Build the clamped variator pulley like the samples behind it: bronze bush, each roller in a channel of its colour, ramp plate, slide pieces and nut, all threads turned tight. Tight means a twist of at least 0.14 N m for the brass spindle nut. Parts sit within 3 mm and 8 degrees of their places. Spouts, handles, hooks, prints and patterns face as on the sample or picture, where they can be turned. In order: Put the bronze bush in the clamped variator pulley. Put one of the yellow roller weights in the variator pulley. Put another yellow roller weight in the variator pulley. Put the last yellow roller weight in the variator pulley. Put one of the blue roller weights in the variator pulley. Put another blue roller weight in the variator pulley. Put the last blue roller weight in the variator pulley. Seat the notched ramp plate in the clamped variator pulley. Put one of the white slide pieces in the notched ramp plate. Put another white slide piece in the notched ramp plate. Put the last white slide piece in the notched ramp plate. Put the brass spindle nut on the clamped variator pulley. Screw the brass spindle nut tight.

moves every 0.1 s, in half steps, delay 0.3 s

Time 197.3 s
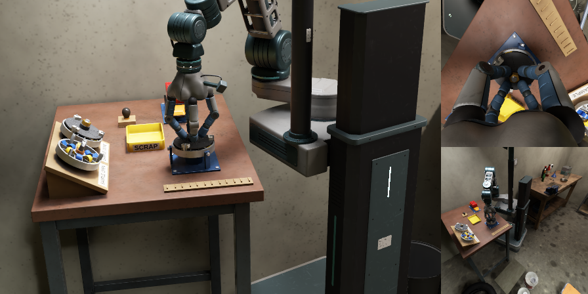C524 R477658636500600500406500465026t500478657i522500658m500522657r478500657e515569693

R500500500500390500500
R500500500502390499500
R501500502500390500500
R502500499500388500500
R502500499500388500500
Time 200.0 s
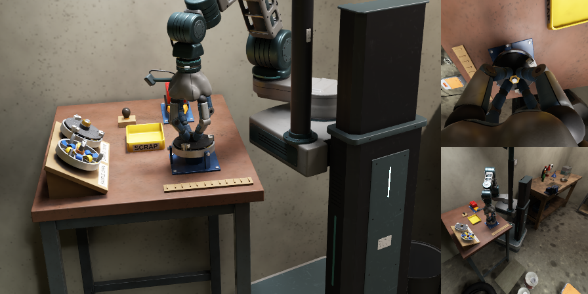C524 R477658636500600500577500564020t500482658i517500658m500521658r481500658e515570693

R502498499498516501500i470500480
R502498499500538500500t500519489
R502498499500570500500i471500480
R501498497500600500500
R501498497500616500500
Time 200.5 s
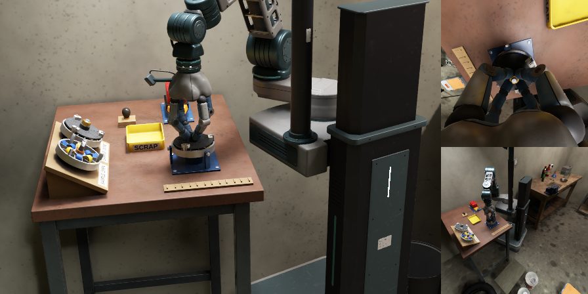C524 R477658637500600500582500557015t500484656i514500657m500518657r483500657e516570693

R499498498500618500500
R499498498500618500500
R499498498501618502500
R499498498501618502500
R497498497498620501500
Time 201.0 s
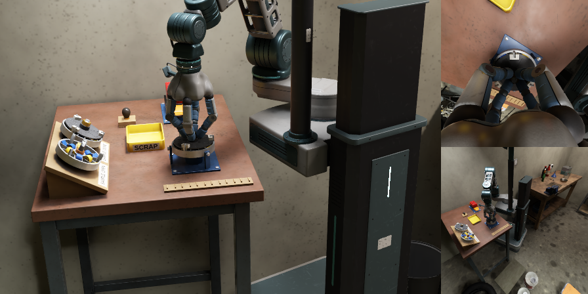C524 R477658637500600500594500466015t500484656i514500657m500518657r483500657e515569693

R497498497498620501500
R497498497500618500500
R495498498500618500500
R496498499500618500500
R496498499501620502500
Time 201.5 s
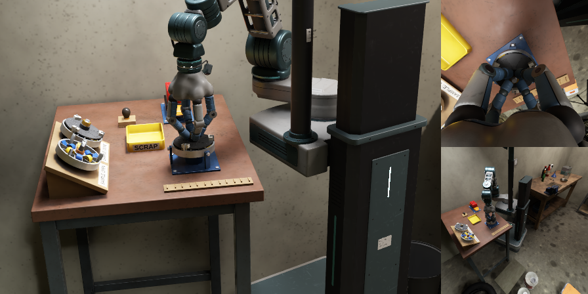C524 R478658637500600500513500401015t500484656i514500657m500518657r483500657e515569693

R496498499501618502500
R496498501500604500500
R496498501500588500500
R496498501500574500500m499469480r531500479
R497498503500564500500e499506504
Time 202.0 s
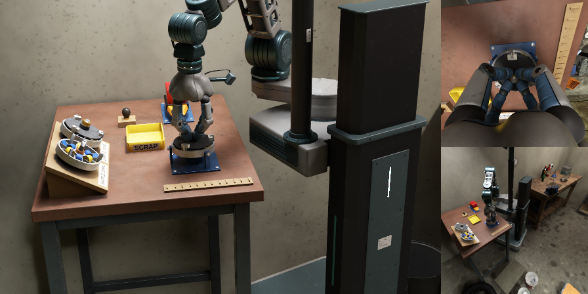C524 R478659636500600501425500434015t500484656i514500657m500518657r483500657e515569692

R497498503500554500500
R497498503500546500500
R497498503500544500500
R499498503500544500500
R499498503500542500500i471500481m499469481
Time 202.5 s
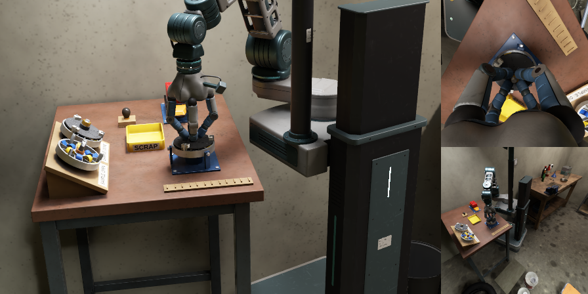C524 R477659636500600500400500497015t500484656i514500657m500518657r483500657e515570692

R499498503500542500500m499469481
R499498504500542500500m499469481
R499498504500542500500m499470481
R499498504500542500500m499470481
R501498502500540500500m498470481
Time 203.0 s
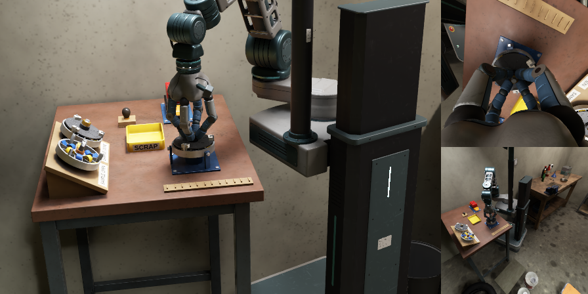C524 R477658636500600500406500535015t500484656i514500657m500517657r483500657e515569693

R501498502500532500500m498470480
R501498502500522500500t500518490m498470481
R501498502500516500500i470500480m498470481r531500478
R501498502500514500500m498471481
R500500500500496500500m498471481
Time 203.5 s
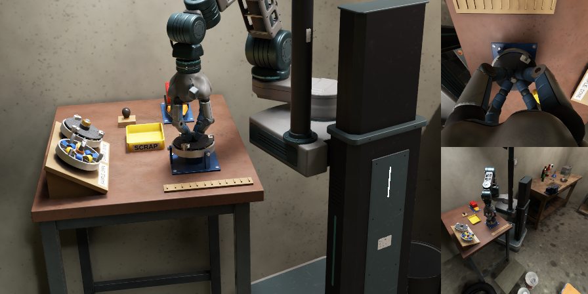C524 R477658636500600500422500563014t500484656i515500657m500517657r483500657e515569693

Rm498471481
Rm498471481
Rm498471481
Rm498471481
R500500500500504500500m498471481
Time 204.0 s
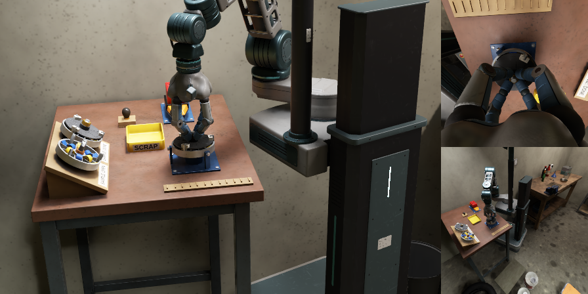C524 R477658636500600500424500564014t500484656i515500657m500516657r483500657e515569693

R500500500500510500500m498471481
R500500500500514500500m498471481
R500500500500516500500m498471481r532500478
R500500500500516500500m498471481
R500500500500496500500m498471481
Rm498471481
